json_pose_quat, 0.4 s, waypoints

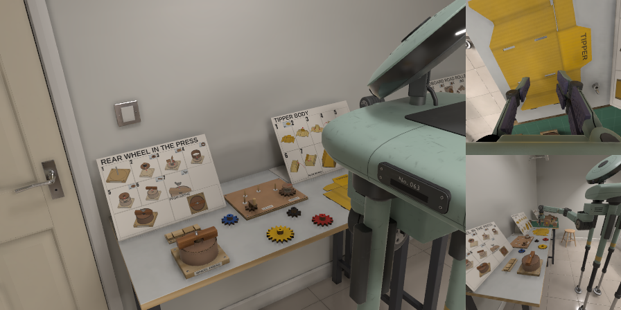R 705 -404 101, 0 0 -100, 98 -22 0, 50. Base. Camera -346 580 743, 86 -34 -38, -39 -92 -8
{"arm": {"position": [0.705, -0.404, 0.101], "rotation": [0.000, 0.780, 0.626, 0.002], "gripper": 0.050}, "base": [0.000, 0.000, 0.000]}

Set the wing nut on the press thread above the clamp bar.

{"arm": {"position": [0.706, -0.404, 0.100], "rotation": [-0.001, 0.780, 0.626, 0.002]}, "base": [0.062, -0.063, -0.001]}
